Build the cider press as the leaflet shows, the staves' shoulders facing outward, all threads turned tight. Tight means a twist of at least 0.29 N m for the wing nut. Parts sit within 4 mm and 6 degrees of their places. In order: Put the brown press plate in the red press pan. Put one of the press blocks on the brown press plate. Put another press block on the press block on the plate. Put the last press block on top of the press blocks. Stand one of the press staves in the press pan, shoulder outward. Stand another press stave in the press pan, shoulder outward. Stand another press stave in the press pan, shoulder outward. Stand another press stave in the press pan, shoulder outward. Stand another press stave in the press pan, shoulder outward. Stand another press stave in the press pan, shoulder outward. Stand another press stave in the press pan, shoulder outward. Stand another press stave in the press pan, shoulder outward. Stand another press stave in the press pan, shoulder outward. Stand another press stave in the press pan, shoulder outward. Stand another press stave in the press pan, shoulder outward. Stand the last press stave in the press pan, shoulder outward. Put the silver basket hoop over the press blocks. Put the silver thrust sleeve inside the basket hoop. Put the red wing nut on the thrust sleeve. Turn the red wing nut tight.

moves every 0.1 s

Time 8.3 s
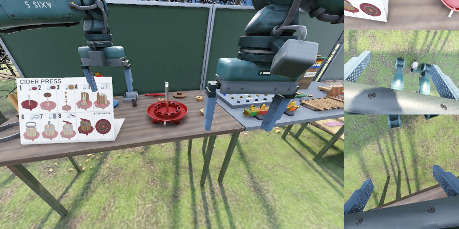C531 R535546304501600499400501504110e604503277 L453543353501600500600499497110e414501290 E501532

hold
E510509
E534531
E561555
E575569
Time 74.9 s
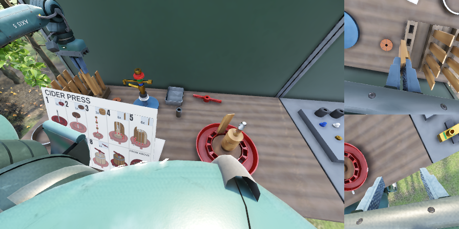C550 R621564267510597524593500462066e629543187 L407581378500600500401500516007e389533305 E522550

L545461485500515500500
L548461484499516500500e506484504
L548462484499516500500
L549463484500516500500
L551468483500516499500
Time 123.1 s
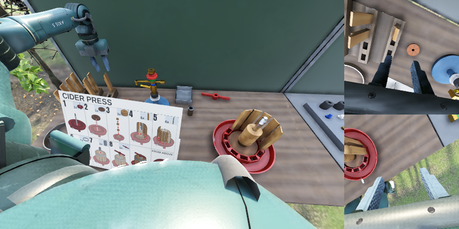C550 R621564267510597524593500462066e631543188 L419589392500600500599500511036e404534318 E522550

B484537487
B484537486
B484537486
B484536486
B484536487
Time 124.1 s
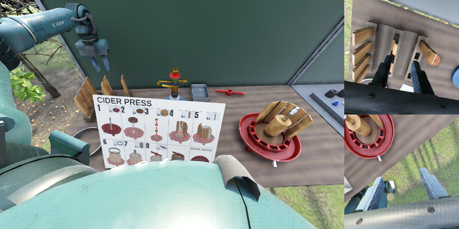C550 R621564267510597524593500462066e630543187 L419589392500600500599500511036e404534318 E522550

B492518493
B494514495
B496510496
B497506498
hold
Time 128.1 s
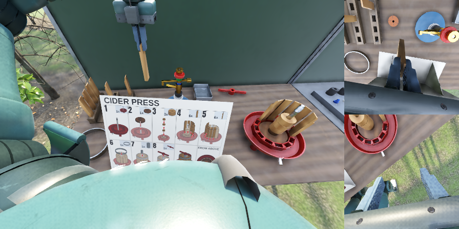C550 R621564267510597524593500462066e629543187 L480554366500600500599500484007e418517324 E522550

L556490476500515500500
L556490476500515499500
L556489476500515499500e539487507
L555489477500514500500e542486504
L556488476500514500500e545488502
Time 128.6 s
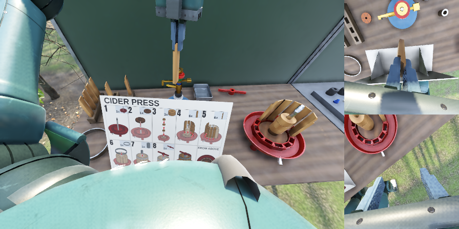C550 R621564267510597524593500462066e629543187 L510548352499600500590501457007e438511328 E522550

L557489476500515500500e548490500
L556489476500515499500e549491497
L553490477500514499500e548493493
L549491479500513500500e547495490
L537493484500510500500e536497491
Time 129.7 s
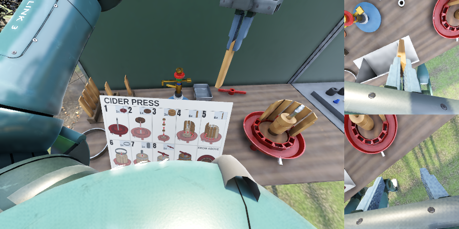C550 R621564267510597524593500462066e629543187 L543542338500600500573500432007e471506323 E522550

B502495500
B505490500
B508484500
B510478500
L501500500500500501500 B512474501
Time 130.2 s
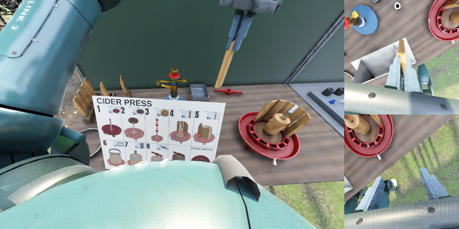C550 R621564267510597524593500462066e629543186 L543542338501600500573500432007e472506323 E522550

B514470501
B515468500
B516466500
B516465501
B516465501
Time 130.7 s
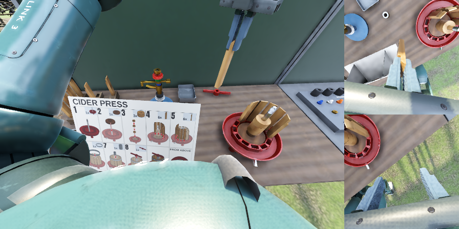C550 R621564267510597524593500462066e629543187 L543542338500600500573500432007e472506323 E522550

B516465500
B515467500
B514470500
B513473500
B511477501
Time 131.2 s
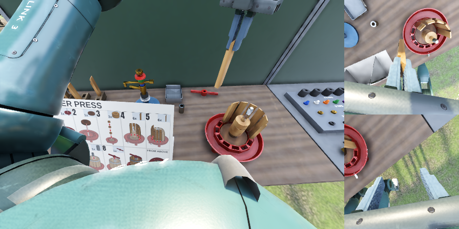C550 R621564267510597524593500462066e629543187 L543541338500600500573500432007e472506323 E522550

B509482501
B506487500
B503492500
hold
hold
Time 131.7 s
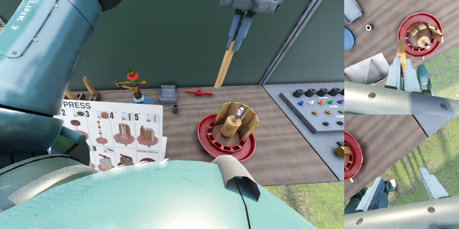C550 R621564267510597524593500462066e629543187 L543542338500600500573500432007e471506323 E522550

hold
hold
hold
L504507497
L507517493
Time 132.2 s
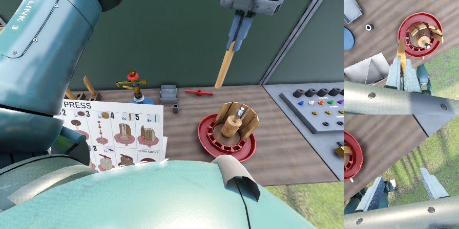C550 R621564267510597524593500462066e629543187 L544543337500600500573500432007e472506323 E522550

L511531490
L512543490
L509551492
L505555495500501499500
L502555498
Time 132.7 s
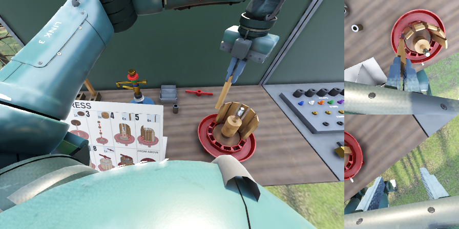C550 R621564267510597524593500462066e629543187 L548566333500600500573500432007e473517328 E522550

L502553498e501522507
L502545498e502517504
L501534498
L501521499
L501511500
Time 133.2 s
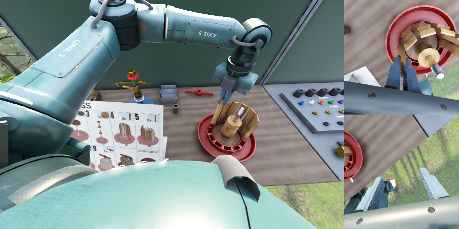C550 R621564267510597524593500462066e629543187 L549588332500600500573500432007e474526330 E522550

L500505500
hold
hold
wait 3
L500501500
L500502499
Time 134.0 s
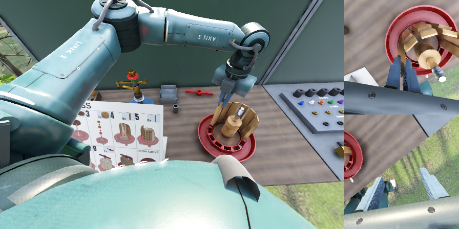C550 R621564267510597524593500462066e629543187 L549589332500600500573500432007e474526330 E522550

L500503499
L500503500
L500505500
L500506500
L500506500
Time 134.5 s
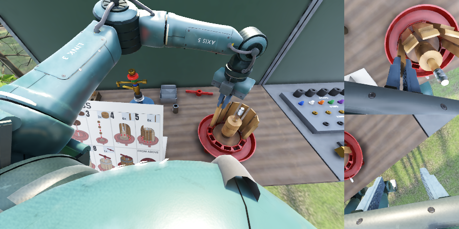C550 R621564267510597524593500462066e629543187 L549592332500600500573500432007e474528330 E522550

L500505500
L500505500
L500506500
L500506500
L500505500
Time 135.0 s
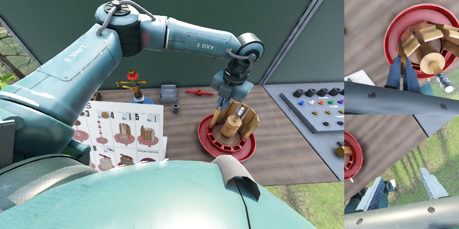C550 R621564267510597524593500462066e629543187 L549595332500600500573500432007e474529331 E522550

L500505500
L500505500
L500504500500500500515
hold
hold
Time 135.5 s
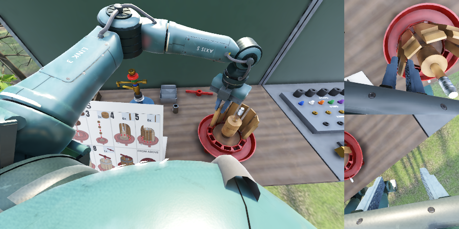C550 R621564267510597524593500462066e629543187 L549597332500600500573500432020e475530331 E522550

hold
hold
hold
hold
hold
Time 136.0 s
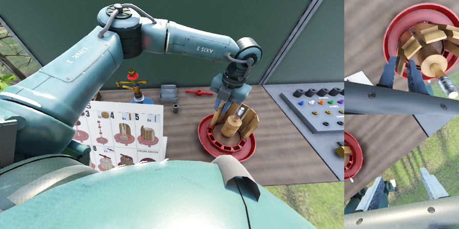C550 R621564267510597524593500462066e629543187 L549597332500600500573500432022e475530331 E522550

hold
hold
L500495500
L500488500
L498479500500498500500
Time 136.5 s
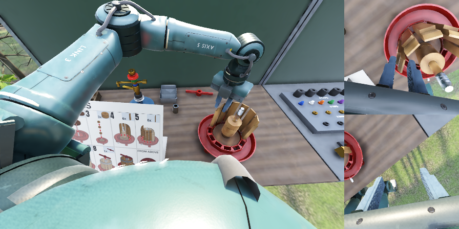C550 R621564267510597524593500462066e629543187 L549593332500600500573500432022e474529331 E522550

L493473502500495500514
L480475505500487500500
L464481509500478500500
L451488513500470500500e452486505
L442493515499464500500e444489503
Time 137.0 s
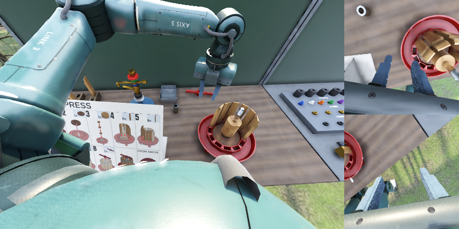C550 R621564267510597524593500462066e629543187 L531583337500600501594500465036e459522332 E522550

L439495514499461500500e442493499
L437495515500460500500e440494494
L439494515500461500500e443496489
L438494515500461500500e443499485
L438495515500461501500e446503482
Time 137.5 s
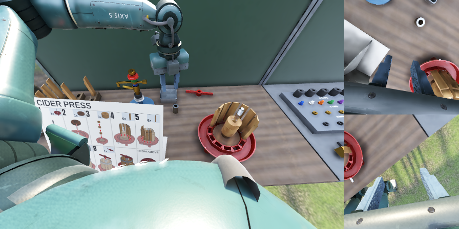C550 R621564267510597524593500462066e629543187 L497580345501600501592499538036e427519328 E522550

L438495516500461501500e451506480
L438495516499460500500e454507477
L438494515500460500500
L439495515500461501500
L438497515500461501500
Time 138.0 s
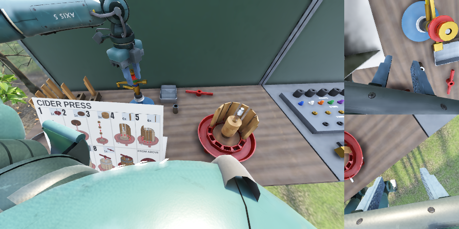C550 R621564267510597524593500462066e629543187 L463577354500600500541500591036e401524315 E522550

L439500515500462500500
L438503516500461500500
L439507516500461501500
L438509515500461501500
L439509515500462501500
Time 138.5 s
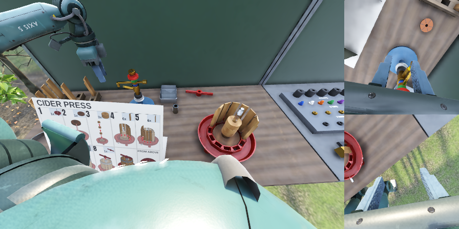C550 R621564267510597524593500462066e629543187 L429580362501600500468501595036e387534302 E522550

L438510516500461501500
L439510515500461501500
L439510515500462501500
L438510516501461501500
L440510515501462501500
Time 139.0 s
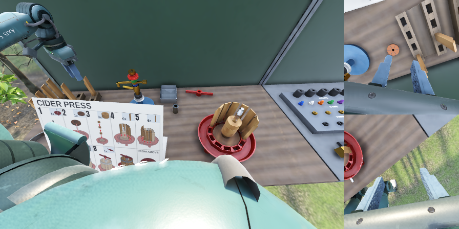C550 R621564267510597524593500462066e629543187 L396586371501600499412501548036e383538297 E522550

L440509515501462501500e506494507
L442510516500463501500e511489515
L451512514501469501500
L463515511501476501500
L479514507501487501500
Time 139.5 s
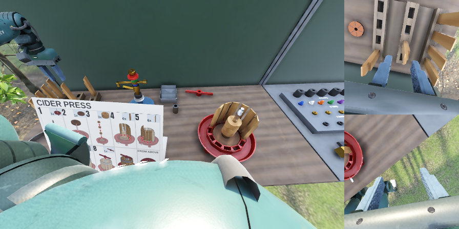C550 R621564267510597524593500462066e629543187 L369593377501600500400501491036e389536304 E522550

L492511504501495501500
L498506502
hold
hold
hold
L500505500
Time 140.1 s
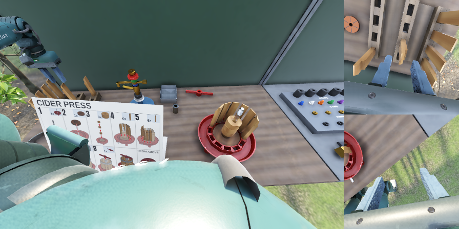C550 R621564267510597524593500462066e629543187 L368595378500600500401500489036e390536306 E522550

L500512500
L500518500
L500520500500500500484
L500516501
L500510501500500500464
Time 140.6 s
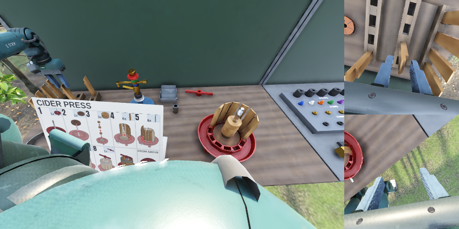C550 R621564267510597524593500462066e629543187 L368604378500600500401500489027e390538307 E522550

L500505500
hold
hold
L500499500
L500494500
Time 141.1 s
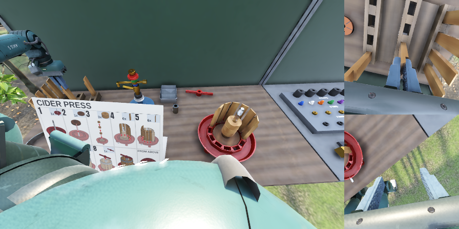C550 R621564267510597524593500462066e629543187 L368605378500600500401500489007e390539307 E522550

L500488500
L501478500
L502469500500501500500
L509467497500505500500
L520470494500511500500
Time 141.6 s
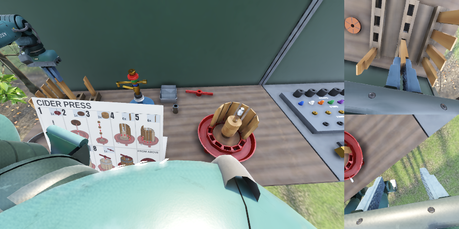C550 R621564267510597524593500462066e629543187 L370592378500600500400500493007e389536304 E522550

L535476489499519500500
L549482484499527499500
L558486481500532499500
L562486480500534499500
L562486480499534500500
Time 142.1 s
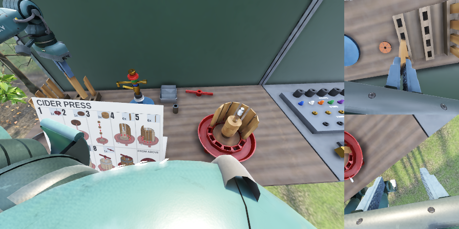C550 R621564267510597524593500462066e629543187 L396582369500600501409499542007e382539295 E522550

L562487480499534500500
L563488480499535499500
L563487480499535499500e507488509
L563487480499534499500
L564487480499534499500
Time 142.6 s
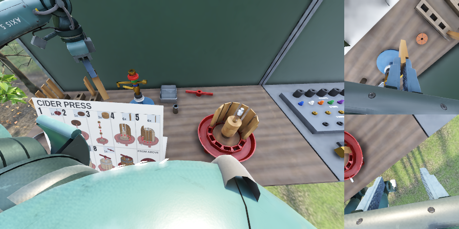C550 R621565267510597524593500462066e629543187 L429574358499600501453499588007e385535299 E522550

L564488479498535499500
L562487480499534499500e522477523
L562487480499534499500e526474524
L563487479499535500500e531475526
L563488480499534500500e536475526
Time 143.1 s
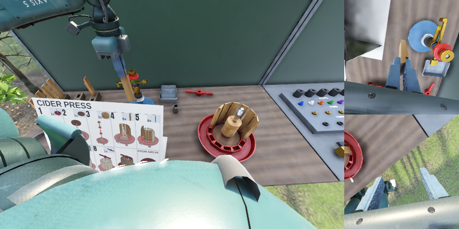C550 R621564267510597524593500462066e629543187 L463567346499600501516499599007e397522311 E522550

L564487480499534499500e541475525
L564487480499534499500e545477524
L563487480499534499500e549479521
L563487479499534499500
L562487479499534500500
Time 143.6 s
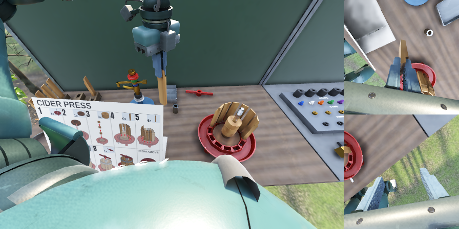C550 R621564267510597524593500462066e629543187 L497559335499600500573500569007e423510323 E522550

L562487480500534500500
L563487480500534499500e559489507
L562486480500534499500e560491502
L562486480500534500500e561495498
L562487480500534500500e562498493
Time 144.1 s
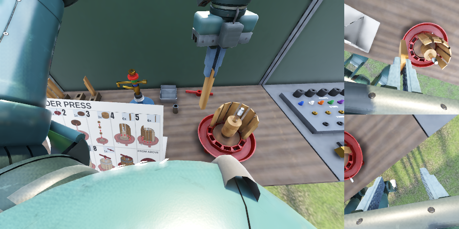C550 R621564267510597524593500462066e629543187 L531552323499600500599501510007e456505326 E522550

L561488480500534499500e561500488
L561492480500534500500e562504483
L560499481500533500500e561507478
L558509482500532500500
L551519484500528499500
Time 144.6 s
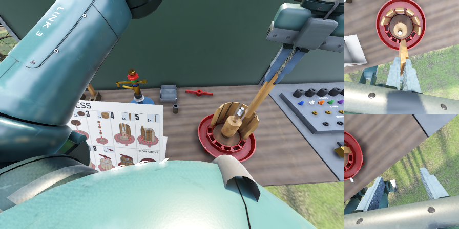C550 R621564267510597524593500462066e629543187 L564550312499600500586501449007e490508315 E522550

L536534489500520499500
L521548495501513499500
L508557500501506499500
L501558502
L498552502500500500500
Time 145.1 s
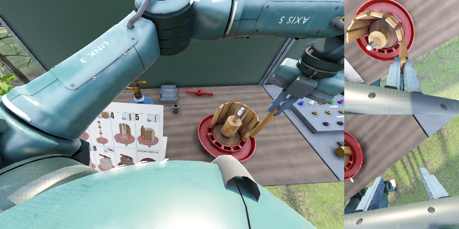C550 R621564267510597524593500462066e629543187 L575576309500600500573500432007e500522315 E522550

L498541501
L498527501
L499514501
hold
L500501500
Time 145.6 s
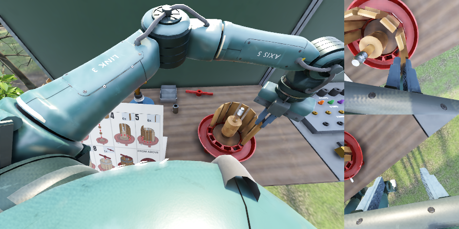C550 R621564267510597524593500462066e629543187 L574589309500600500573500432007e499528317 E522550

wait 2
L499500500
L499501499
L499503499
L500504500
L500505501
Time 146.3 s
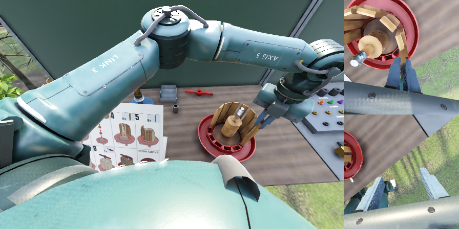C550 R621564267510597524593500462066e629543187 L574590309500600500573500432007e499529317 E522550

L500505500
L500505500
L500506500
L500506500
L500506500
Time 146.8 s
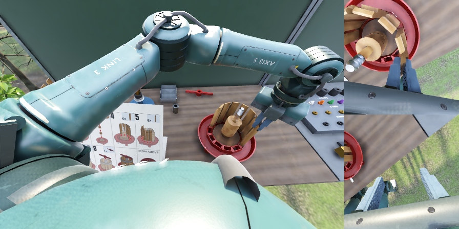C550 R621564267510597524593500462066e629543187 L574593309500600500573500432007e499531317 E522550

L500505500
L500505499
L500505499
L500505500
L500505501500500500515
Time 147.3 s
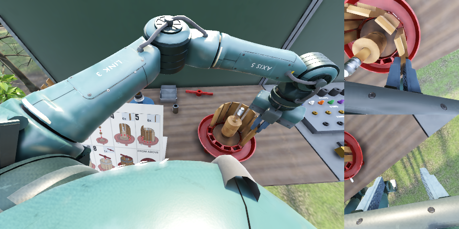C550 R621564267510597524593500462066e629543187 L574596309500600500573500432007e500532317 E522550

hold
L500501500
hold
hold
hold
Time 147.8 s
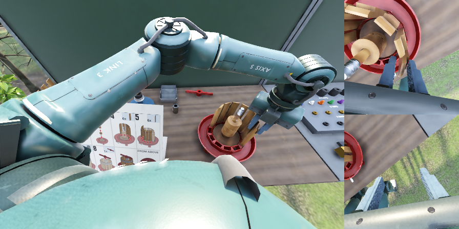C550 R621564267510597524593500462066e629543187 L574597309500600500573500432022e500533317 E522550

hold
hold
hold
hold
hold
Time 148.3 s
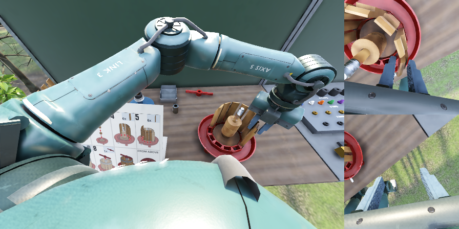C550 R621564267510597524593500462066e629543187 L574597309500600500573500432022e500533317 E522550

hold
hold
hold
hold
L500495500
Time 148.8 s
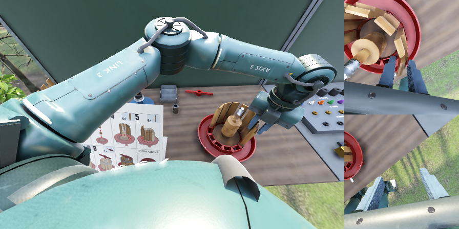C550 R621564267510597524593500462066e629543187 L574597309500600500573500432022e500533317 E522550

L500488500
L499478501500499500500
L495470504500497500514
L485466510500492500500e484478507
L474468518500486500500e472477513
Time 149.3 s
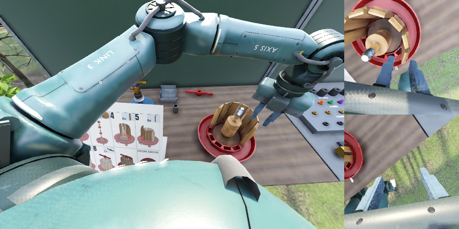C550 R621564267510597524593500462066e629543187 L571585311500600500577500436032e496525319 E522550

L462474526500479500500e462480518
L454483531499474500500e454484520
L449491533499472500500
L446495533500471500500
L445497531500470500500
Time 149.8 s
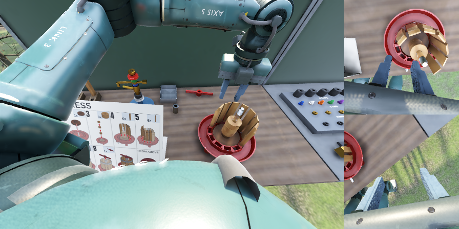C550 R621564267510597524593500462066e629543187 L546576328501600500598500479036e470517329 E522550

L445498530500470501500
L444498529500470501500
L443498529500470500500e447496499
L442497527500470500500
L442497525500469501500
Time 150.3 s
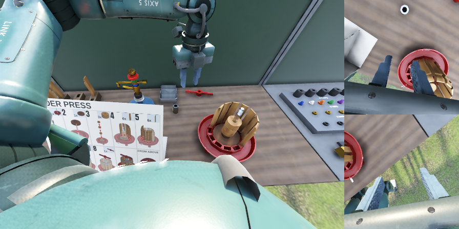C550 R621564267510597524593500462066e629543187 L515574344501600500593499537036e440516330 E522550

L442498523500469501500
L440498522500469500500
L440498521500469500500e454504483
L440498519500469501500e458504481
L440497518500469501500e461507480
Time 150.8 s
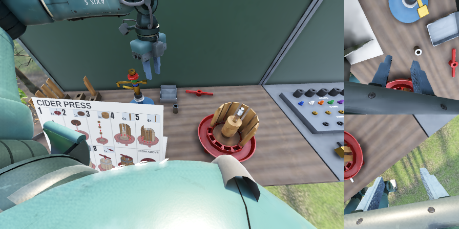C550 R621564267510597524593500462066e629543187 L482573356500600500556500583036e414519323 E522550

L439497517500469500500e463510479
L439499514500470500500e466512478
L438502513500469501500e469514478
L438505511500469501500e472515478
L438508510500470501500
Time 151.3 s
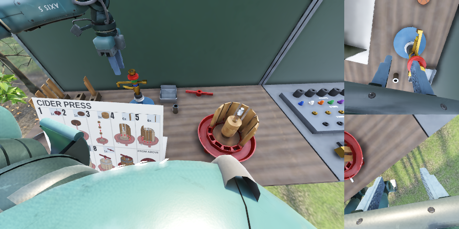C550 R621564267510597524593500462066e629543187 L448574364500600500500500600036e395526310 E522550

L437510508500469500500
L437510506500469500500
L438510505500470501500
L438510504500470501500
L438511502500470501500
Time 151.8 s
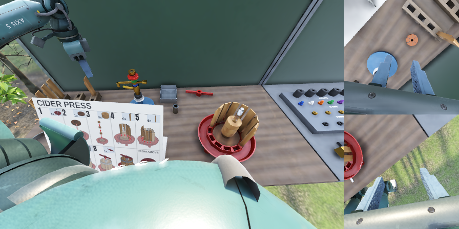C550 R621565267510597524593500462066e629543187 L413579368501600500444501583036e385536299 E522550

L438511500500470501500
L438510499501470501500
L437510497501470501500
L438510496500471500500
L437511495500471500500
